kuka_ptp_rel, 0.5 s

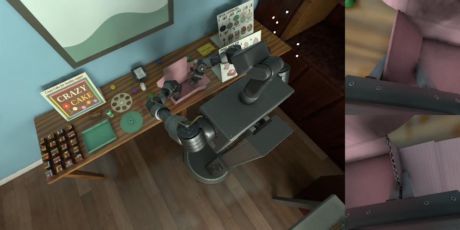R joints 61 21 -98 75 -48 -37 134, 576 -170 17, 36 -1 -93, -2 -100 0, 3. L joints 57 7 -90 69 -54 -46 134, 570 45 33, 40 -1 -92, -2 -100 0, 59. Torso joints 882. Base. Camera -62 404 1219, 36 -19 -91, -58 -81 -6

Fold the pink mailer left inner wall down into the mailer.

R: PTP_REL {A1 -0.01, A2 0.05, A3 -0.01, A4 0.10, A5 0.03, A6 -0.05, A7 0.02}
R: GRIP(4.7)
L: PTP_REL {A1 -0.02, A2 0.00, A3 -0.02, A4 0.07, A5 -0.20, A6 -0.20, A7 0.05}
L: GRIP(52.0)
